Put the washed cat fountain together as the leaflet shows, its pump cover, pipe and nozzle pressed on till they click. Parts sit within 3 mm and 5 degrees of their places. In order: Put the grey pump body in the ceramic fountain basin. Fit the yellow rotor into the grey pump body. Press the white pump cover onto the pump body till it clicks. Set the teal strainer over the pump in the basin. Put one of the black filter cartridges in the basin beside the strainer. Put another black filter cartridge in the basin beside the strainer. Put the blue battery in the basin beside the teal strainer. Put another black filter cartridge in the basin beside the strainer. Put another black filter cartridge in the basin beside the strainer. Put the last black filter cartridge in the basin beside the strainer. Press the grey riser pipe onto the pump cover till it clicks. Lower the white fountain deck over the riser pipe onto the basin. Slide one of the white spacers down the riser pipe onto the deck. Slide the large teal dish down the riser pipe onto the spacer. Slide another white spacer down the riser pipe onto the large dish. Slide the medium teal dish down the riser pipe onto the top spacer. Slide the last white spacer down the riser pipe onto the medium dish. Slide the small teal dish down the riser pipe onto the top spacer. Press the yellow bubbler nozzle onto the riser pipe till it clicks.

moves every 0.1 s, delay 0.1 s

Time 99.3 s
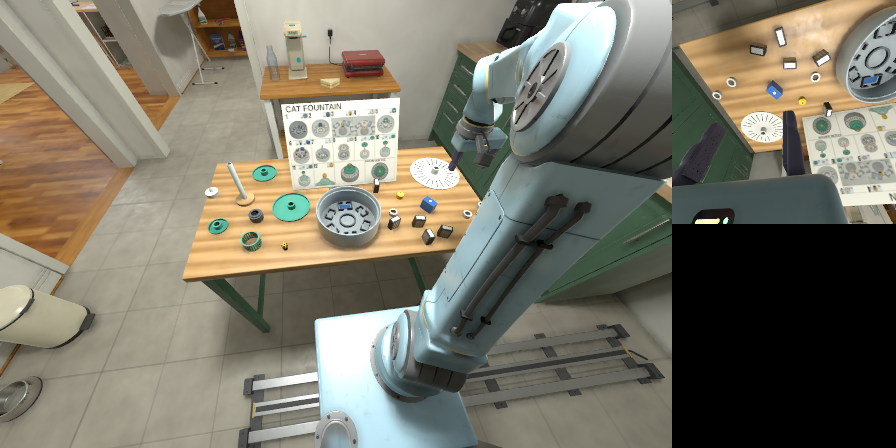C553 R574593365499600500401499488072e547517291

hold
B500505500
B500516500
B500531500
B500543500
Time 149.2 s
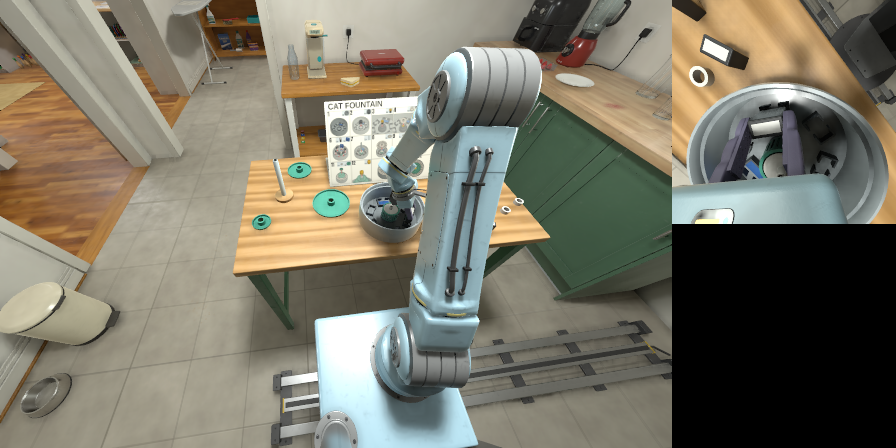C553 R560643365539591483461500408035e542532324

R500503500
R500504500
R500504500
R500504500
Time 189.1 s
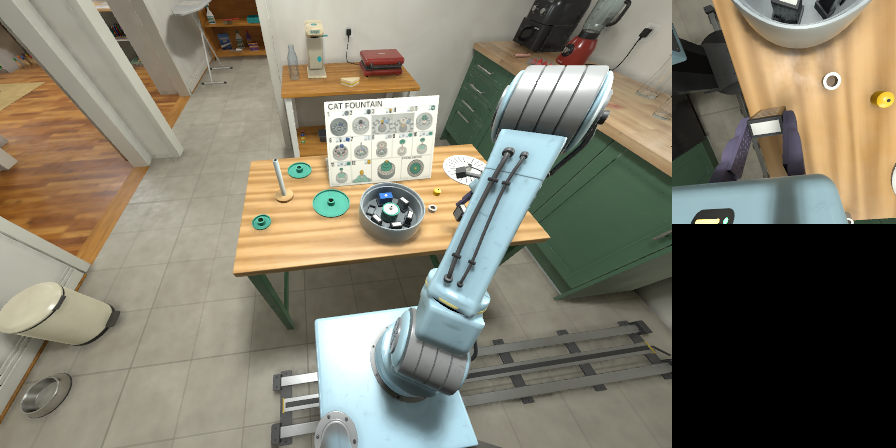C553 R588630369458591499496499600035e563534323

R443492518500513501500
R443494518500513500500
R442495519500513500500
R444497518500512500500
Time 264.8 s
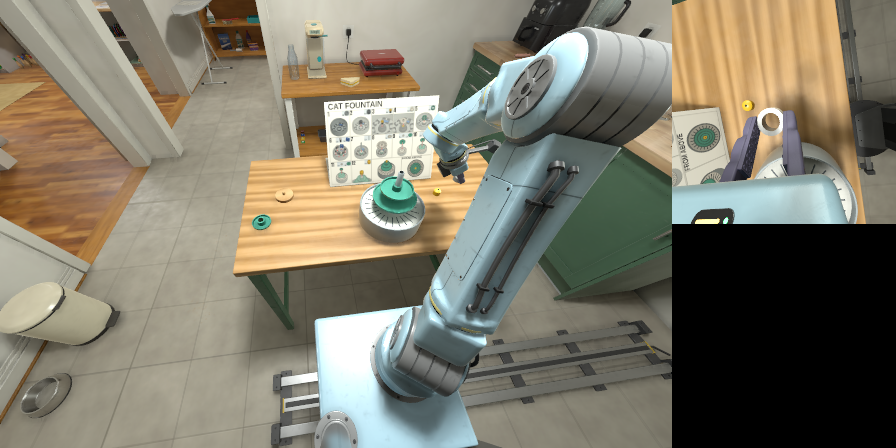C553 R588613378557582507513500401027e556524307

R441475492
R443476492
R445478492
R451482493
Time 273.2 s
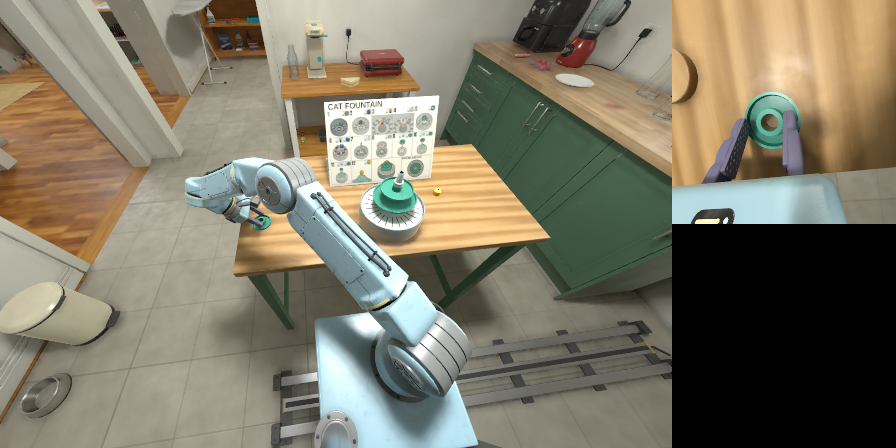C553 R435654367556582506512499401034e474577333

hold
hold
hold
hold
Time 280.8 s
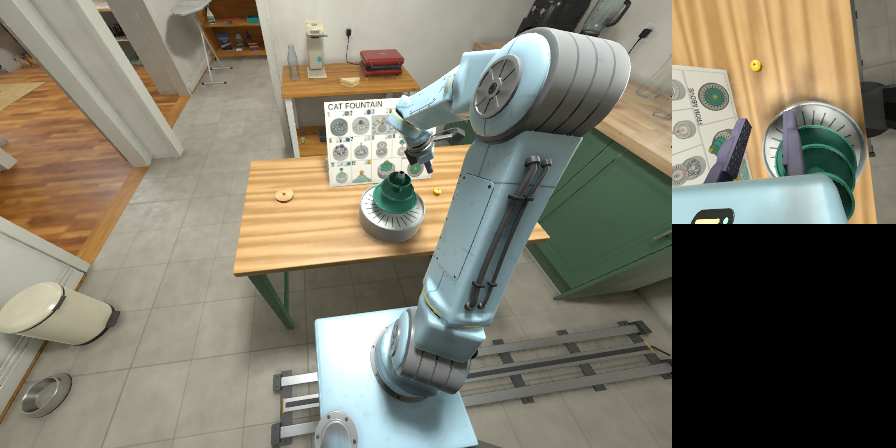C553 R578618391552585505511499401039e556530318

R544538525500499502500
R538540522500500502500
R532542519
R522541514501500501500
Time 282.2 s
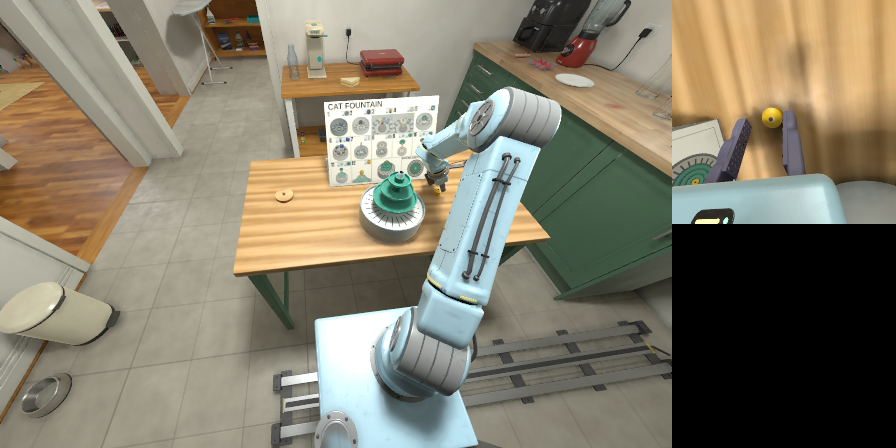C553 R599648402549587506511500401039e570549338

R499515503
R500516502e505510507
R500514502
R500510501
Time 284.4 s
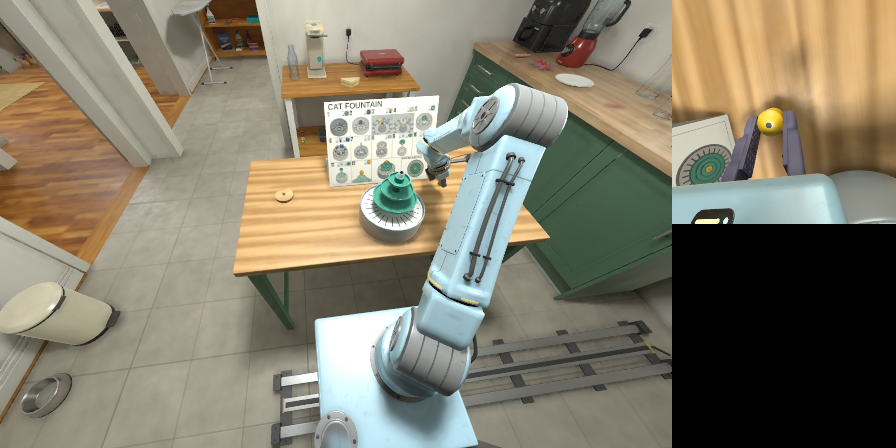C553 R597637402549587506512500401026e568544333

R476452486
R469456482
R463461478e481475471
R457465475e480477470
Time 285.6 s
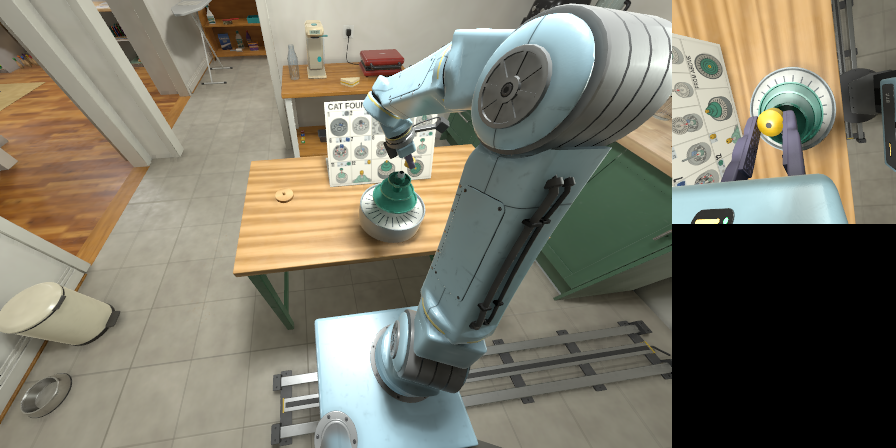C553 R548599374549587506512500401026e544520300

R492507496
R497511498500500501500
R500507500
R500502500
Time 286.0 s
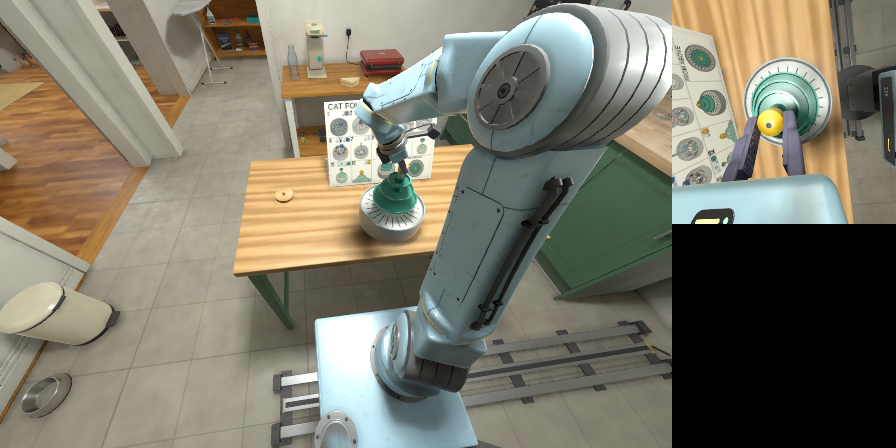C553 R546602373548587506512500401026e544520300

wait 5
R500501501
R500502501
R501502501
R501502500
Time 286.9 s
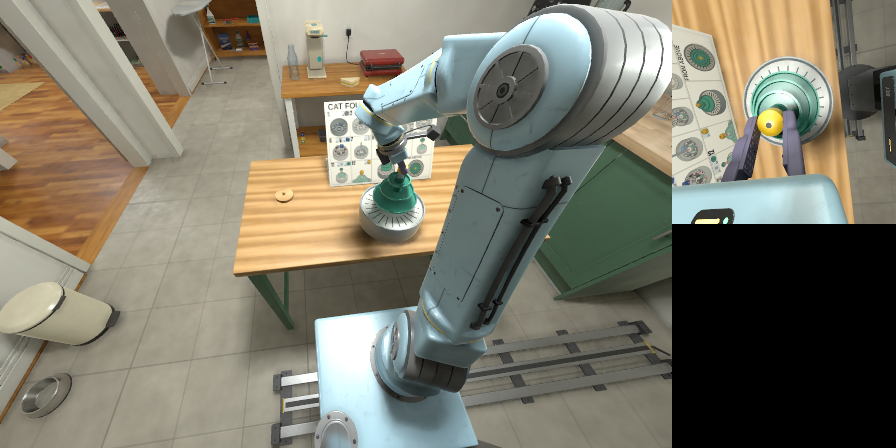C553 R547603374548587506512500401026e544520301

R500504500
R499506500
R500509500
R500510500
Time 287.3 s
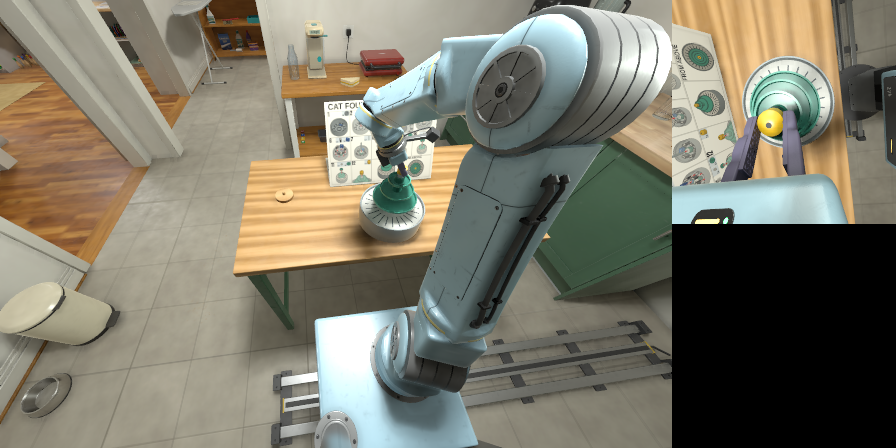C553 R547605374549587506512500401026e544521302

R500509500499500500500
hold
hold
hold
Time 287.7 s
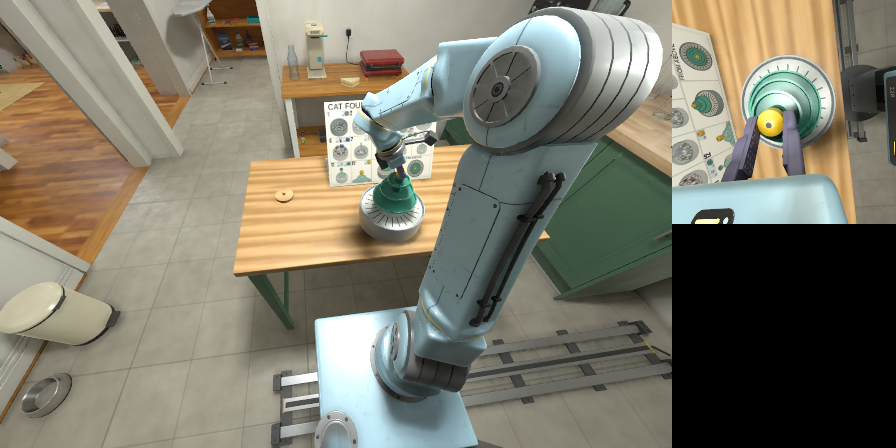C553 R546607374549587506512500401026e544521303

R501505500
R502507501498500501500
R502508500
R502509500
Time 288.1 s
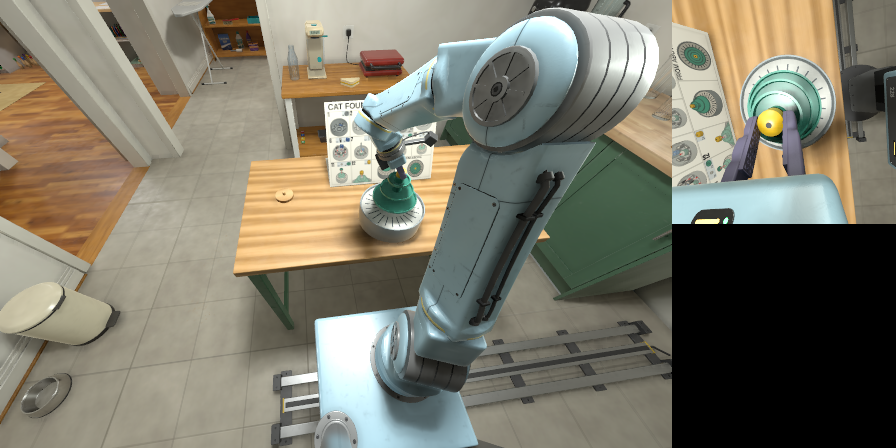C553 R547607374549587506512499401026e544521303

hold
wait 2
R501506500
R500502500499500500500
R500499500
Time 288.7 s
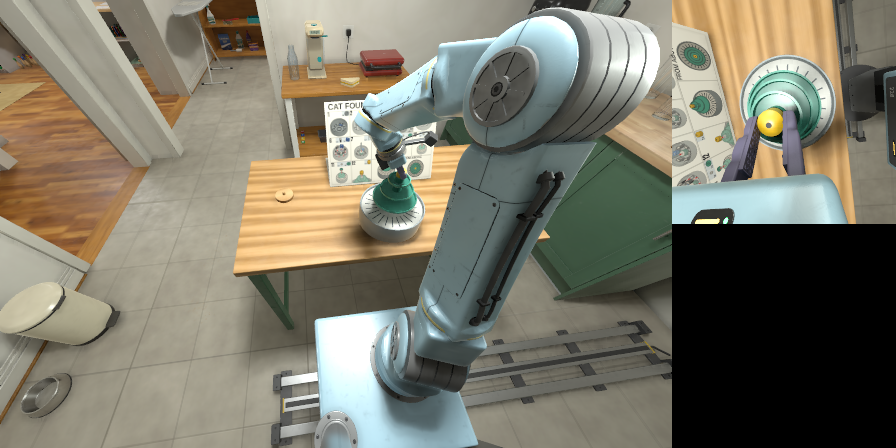C553 R547607374549587505512499401026e544521303

R500497500500500500500
R500498500
R500501500
R500502500
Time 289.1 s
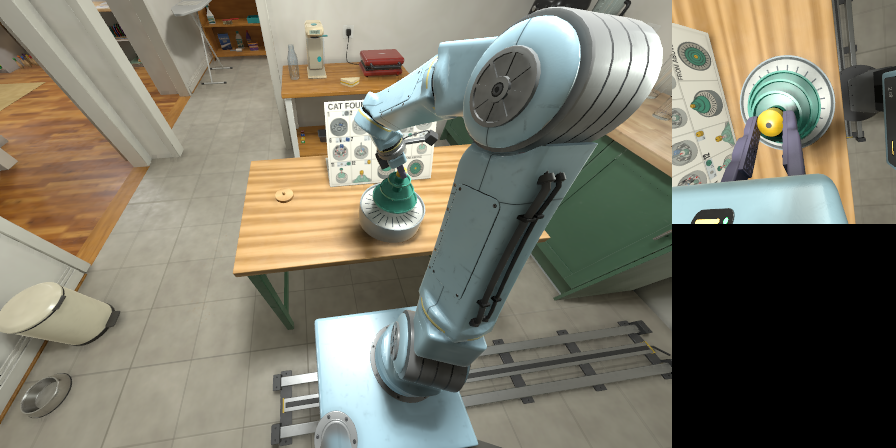C553 R547606374549587505512499401026e544521303

hold
hold
R500500500500500500510
R500500500500500500508
hold
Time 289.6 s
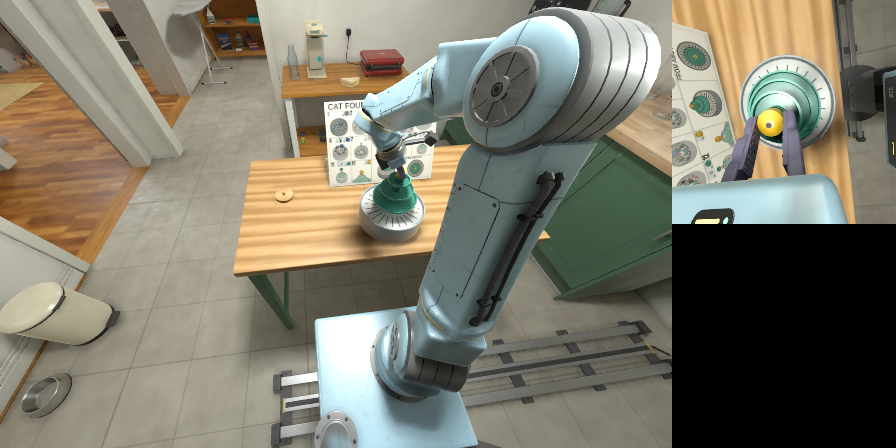C553 R547607373549587505512499401034e544521303

hold
hold
hold
R500491499
R499481497500500500538
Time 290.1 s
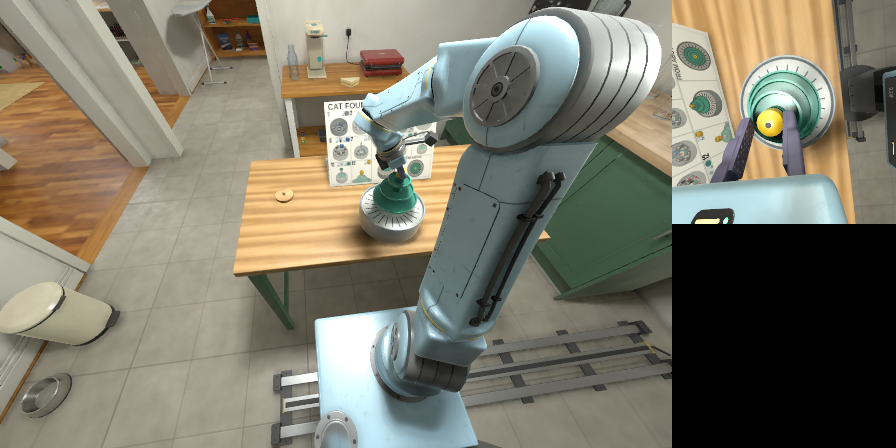C553 R547605373549587505512499401034e544521302

R496472494
R492468491
R481476481
R471488470
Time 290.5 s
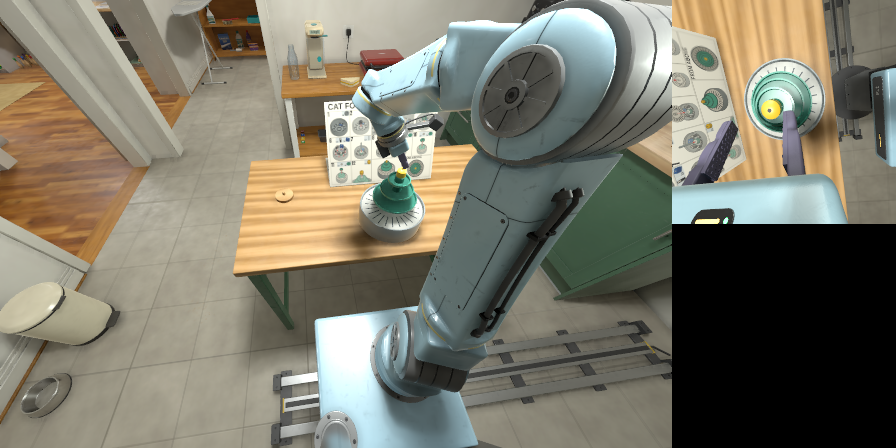C553 R540593367549587506513499401072e541518293

R468494468
R473497472
R480498479
R488499487
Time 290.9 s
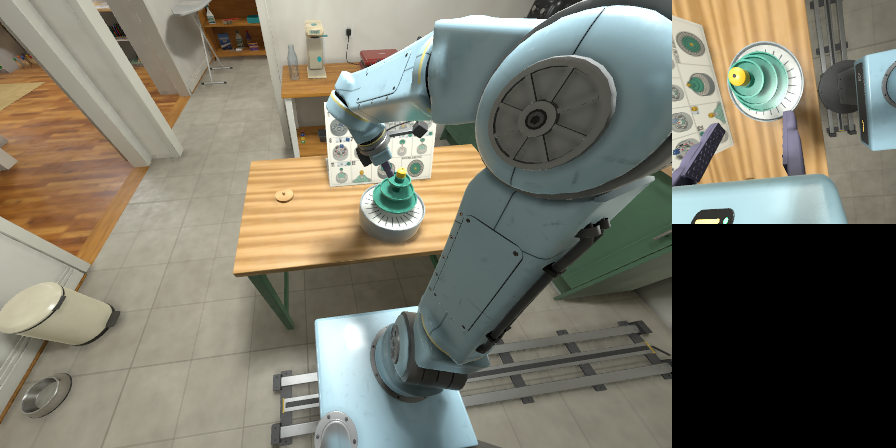C553 R530591356549587506513499401072e538516284

R494500495
R498500499
hold
hold
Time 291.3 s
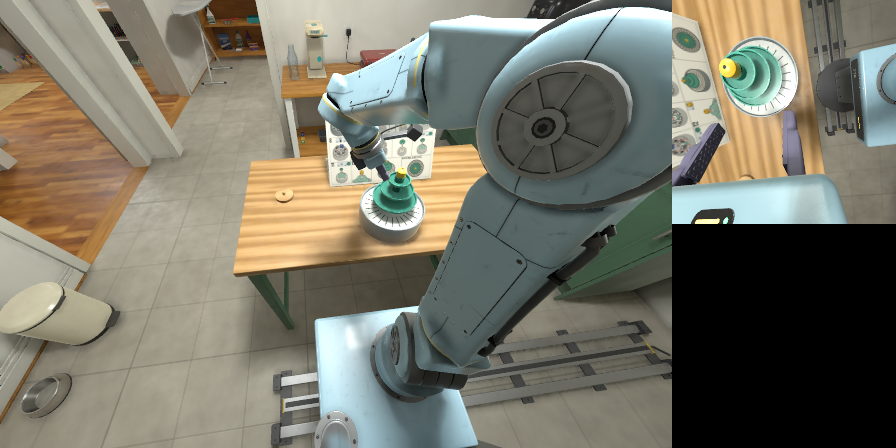C553 R529591355549587505513499401072e537516283

hold
hold
hold
hold
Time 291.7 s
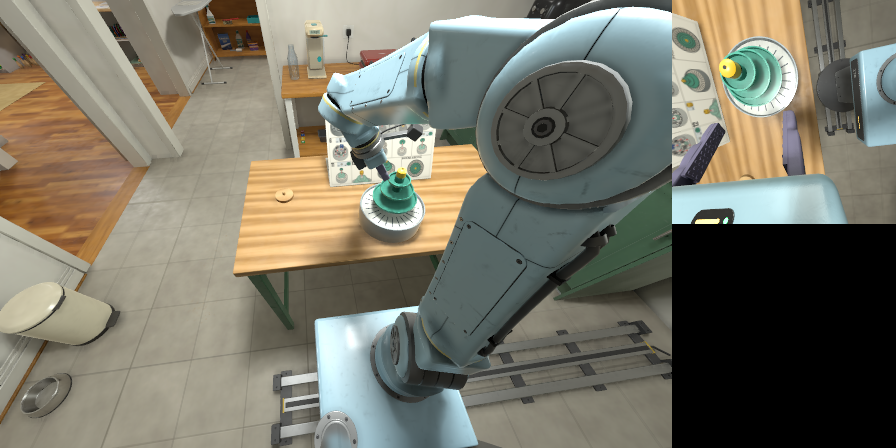C553 R529591355549587505513499401072e537516283

hold
hold
hold
hold
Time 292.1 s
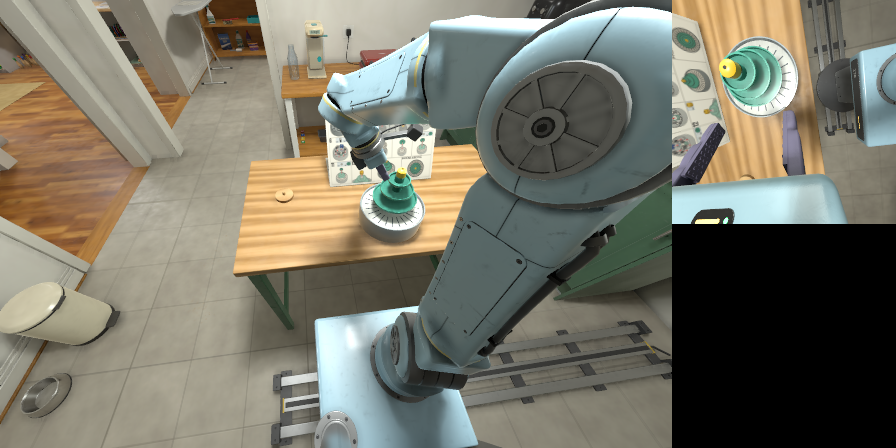C553 R529591355549587505513499401072e537516283

done
